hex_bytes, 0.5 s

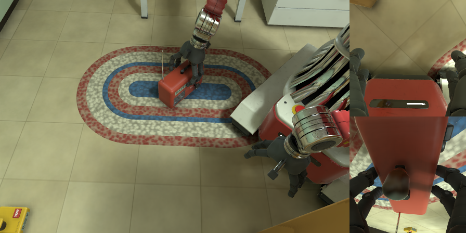R 51 751 652, -30 95 -13, 70 12 -71, 80, tips 19 -49 146, 18 47 147, -18 46 147, -18 -49 146. L 290 659 232, 0 100 0, -69 0 73, 126, tips 18 74 147, 18 -74 147, -18 -74 147, -18 74 147. Camera 865, 2 85 52, 100 -2 0

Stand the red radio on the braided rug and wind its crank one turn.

77072F43D7A29B79B31E480073980E8008E48038008E580380072C809800800800800800800000800800800800800800800800800800800800
